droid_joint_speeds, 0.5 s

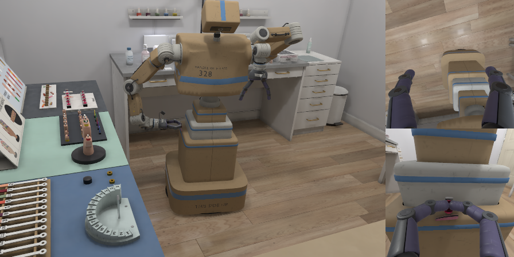R joints -18 43 -46 68 -56 57 45, -14 -167 518, 8 100 -5, 100 -8 0, 0, tips 0 -9 130, 0 6 131. L joints 132 14 -100 99 -84 33 -96, 385 136 846, 0 0 -100, 0 -100 0, 126, tips 0 75 146, 0 -74 147. Torso joints 273. Base. Camera 1880 -472 1412, -89 18 -43, 17 98 5

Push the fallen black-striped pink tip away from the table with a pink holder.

[-0.14, -0.17, -0.09, -0.30, 0.18, 0.28, -0.17, 1.00, 0.000, 0.000, 0.000, 0.000, 0.000, 0.000, 0.00, 0.00, 0.00, 0.00, 0.00, 0.00, 0.00, 0.00, 0.000, 0.000, 0.000, 0.000, 0.000, 0.000, 0.000, 0.000, 0.000, 0.000]
